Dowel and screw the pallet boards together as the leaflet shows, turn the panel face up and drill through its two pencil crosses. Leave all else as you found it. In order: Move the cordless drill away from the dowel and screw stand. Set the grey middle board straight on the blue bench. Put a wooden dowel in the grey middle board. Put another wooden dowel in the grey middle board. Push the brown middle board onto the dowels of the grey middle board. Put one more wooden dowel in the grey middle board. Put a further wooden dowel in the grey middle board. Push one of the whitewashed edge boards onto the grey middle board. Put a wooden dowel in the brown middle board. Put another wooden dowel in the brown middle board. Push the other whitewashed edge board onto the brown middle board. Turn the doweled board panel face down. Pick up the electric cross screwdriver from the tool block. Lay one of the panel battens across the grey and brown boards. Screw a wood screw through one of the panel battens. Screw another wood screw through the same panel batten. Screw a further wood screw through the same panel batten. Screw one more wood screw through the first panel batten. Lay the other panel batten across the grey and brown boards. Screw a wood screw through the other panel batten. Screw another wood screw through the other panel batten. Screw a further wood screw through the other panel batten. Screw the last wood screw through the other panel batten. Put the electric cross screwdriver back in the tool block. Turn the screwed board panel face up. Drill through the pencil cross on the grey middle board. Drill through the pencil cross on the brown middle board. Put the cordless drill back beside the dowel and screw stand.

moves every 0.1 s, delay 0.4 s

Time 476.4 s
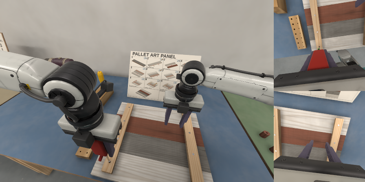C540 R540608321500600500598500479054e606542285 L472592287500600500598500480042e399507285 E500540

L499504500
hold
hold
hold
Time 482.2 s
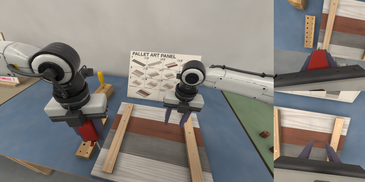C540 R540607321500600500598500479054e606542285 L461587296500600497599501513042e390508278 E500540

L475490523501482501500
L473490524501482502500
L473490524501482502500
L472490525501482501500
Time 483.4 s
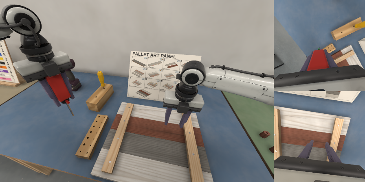C540 R540608321500600500598500479054e606542285 L426575328499600497557503582042e382509270 E500540

L460490528502482501500
L460490529502482500500
L463491527502484500500
L477494517502491501500
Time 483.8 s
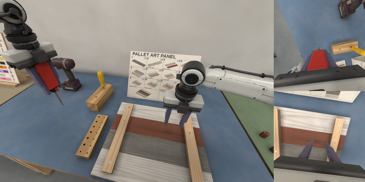C540 R540608321500600500598500479054e606542285 L409571341500600498533502594042e383509272 E500540

L493497506501497501500
hold
hold
hold
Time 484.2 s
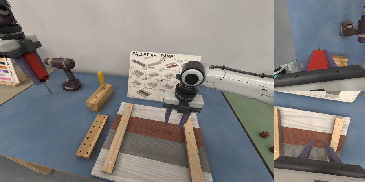C540 R540608321500600500598500479054e606543285 L392567353501600500506500600042e389510279 E500540

hold
B499500496
B495500483
B489500466
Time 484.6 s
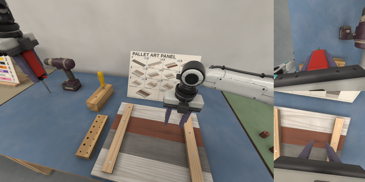C540 R540608321500600500598500479054e606542285 L390567354500600500504500600042e390510280 E500540

L503498500 B484501451
R502499499 B482501441
R501500499 B481501437
L500499500 B481501440
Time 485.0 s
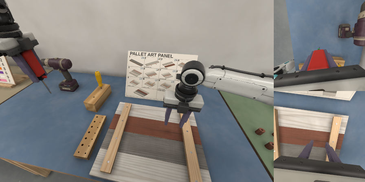C540 R540608321500600500598500479054e605542287 L390567354501600500504500600042e390510278 E500540

B484501448
B488501461
B493500478
R499500501 L498500500
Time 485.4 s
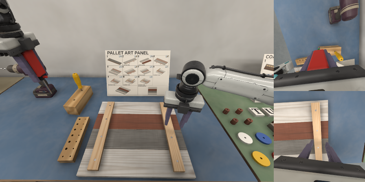C540 R540608321500600500598500479054e604542288 L390567355500600500504500600042e389510278 E500540

L498499499
hold
hold
hold
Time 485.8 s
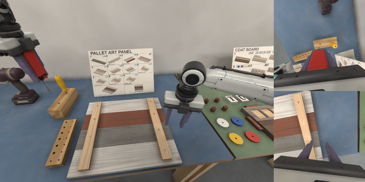C540 R540608321500600500598500479054e606543285 L390567355500600500504500600042e391510280 E500540

L501507499500499500500
L501515498500497500500
L500520498
L500521499
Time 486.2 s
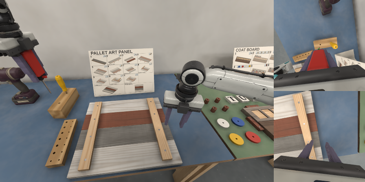C540 R540608321500600500598500479054e606543285 L390567354500600501504499600042e390510280 E500540

L500523500
L500522500
L500512500
hold
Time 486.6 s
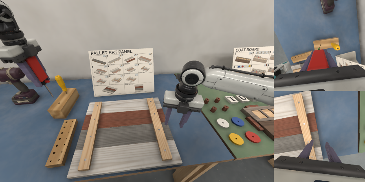C540 R540608321500600500598500479054e606543285 L390574354500600500501500600042e388513279 E500540

hold
hold
L500499499
hold
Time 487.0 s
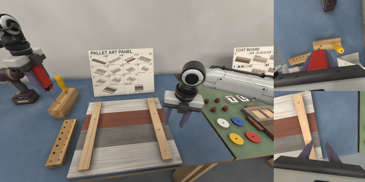C540 R540608321500600500598500479054e606543285 L390582354500600500501500600042e386516278 E500540

hold
hold
L500503503
L500507506
L500508506
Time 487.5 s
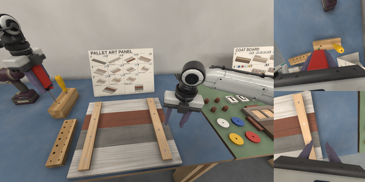C540 R540608321500600500598500479054e606543285 L390582354500600500501500600042e386516278 E500540

L499508504
L499510502
L500513501
L500517500
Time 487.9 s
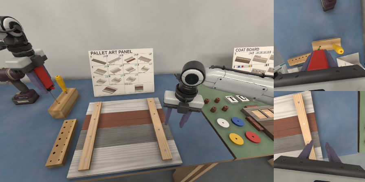C540 R540608321500600500598500479054e606543285 L390584355500600500501500600042e387517280 E500540

L500521499
L500523499
L500521499
L500516499
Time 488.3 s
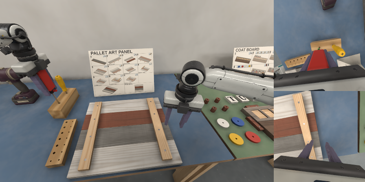C540 R540608321500600500598500479054e606543285 L390589356500600501501499600042e388519281 E500540

L500510499
L500505499
hold
hold
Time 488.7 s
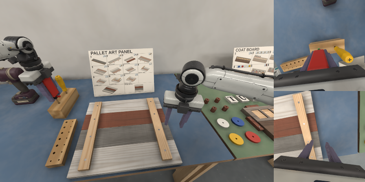C540 R540608321500600500598500479054e606543285 L390599356500600501501499600042e386523281 E500540

L500500499499500500524
hold
L500499498
hold
hold
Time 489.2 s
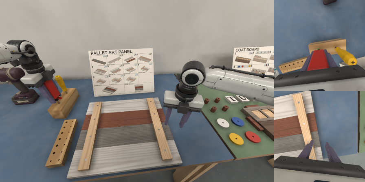C540 R540608321500600500598500479054e606543285 L390602356500600501501499600042e386525281 E500540

hold
hold
hold
L499498500
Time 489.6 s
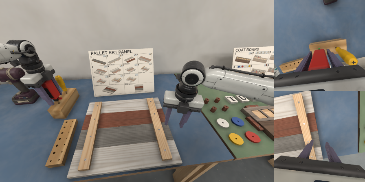C540 R540608321500600500598500479054e606543285 L390601356500600500501500600066e386525281 E500540

L499487500
L500474500
L500463499
L500457500
L500455500
L501454500
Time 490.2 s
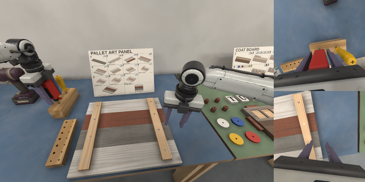C540 R540608321500600500598500479054e606543285 L390599356500600500501500600066e387524281 E500540

L500454500e514479504
L500458499
L501474499
L500492500
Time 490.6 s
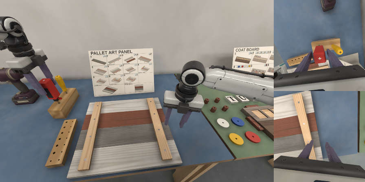C540 R540608321500600500598500479054e606543285 L390581356501600500501500600066e388517280 E500540

hold
hold
hold
hold
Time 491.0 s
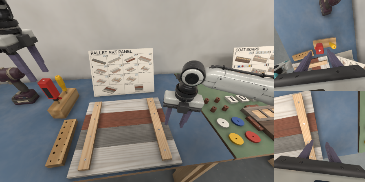C540 R540608321500600500598500479054e606542285 L390564356501600500501500600066e393510282 E500540

L504490501499504501540
L507481502499508502540
L511486503499513503540
L511497502499517504540
L511502502498518504530
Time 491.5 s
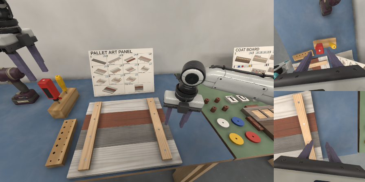C540 R540608321500600500598500479054e606542285 L390564356500600500501500600066e393510282 E500540

L512502502498518504500
L513503502499518504500
L512503502499518504500
L512502502498518504500
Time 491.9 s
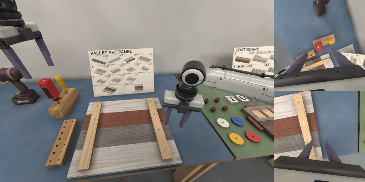C540 R540608321500600500598500479054e606542285 L394559357496600499520502598107e398507284 E500540

L513502502498518504500
L512503502498518504500
L511502502498518504500
L511502502498518505500
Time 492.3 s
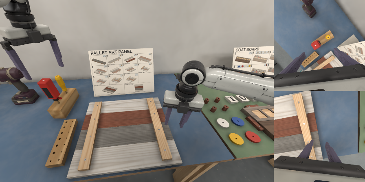C540 R540608321500600500598500479054e606542285 L398560357490599498543506590128e400507285 E500540

L511502502498518505500
L511503502498517504500
L510503503498517504500
L510503503498518504500
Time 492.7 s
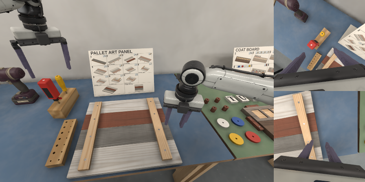C540 R540608321500600500598500479054e606542285 L404561358483599499566512574128e402506286 E500540

L510503502498518504500
L510502502498518505500
L510502502497518505500
L509503502497517504500
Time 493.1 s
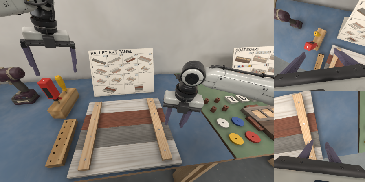C540 R540608321500600500598500479054e606542285 L409562359476597501582520553128e404506287 E500540

L508504503497517504500
L508504503498518504500
L508503502498518504500
L508503502497518504500e502496499
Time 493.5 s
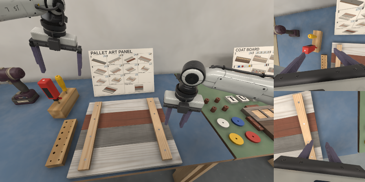C540 R540608321500600500598500479054e606542285 L414563360469595506593529524128e405505287 E500540

L507504502497518505500
L508504503497517505500
L507504503497517504500
L508505502497518504500
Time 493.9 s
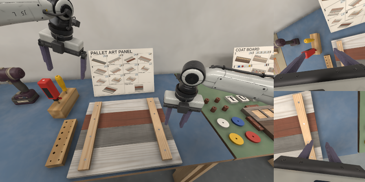C540 R540608321500600500598500479054e606542285 L417565361466593511594535497128e405505287 E500540

L508505502497518504500
L508505503496518504500
L507506503496517504500
L508507503497517504500
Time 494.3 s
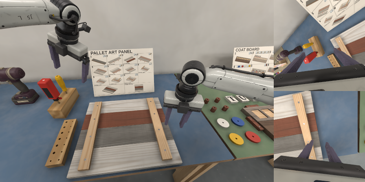C540 R540608321500600500598500479054e606542285 L421567363463591517586541470128e406504287 E500540

L507506502497516503500
L504503501498510502500
L501501501
hold
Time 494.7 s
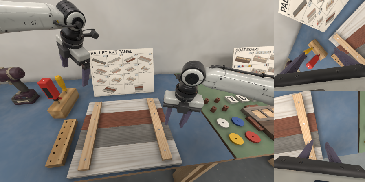C540 R540608321500600500598500479054e606542285 L424569364462590522571544445128e406505288 E500540

hold
L504503501499508501500
L508506502497516503500
L509507503497518504500
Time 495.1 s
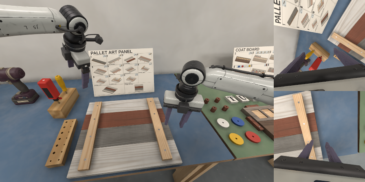C540 R540608321500600500598500479054e606542285 L426571364463589526560544433128e406505288 E500540

L509508504497518504500
L510509504497518504500
L511509504497518504500
L512508504497518504500
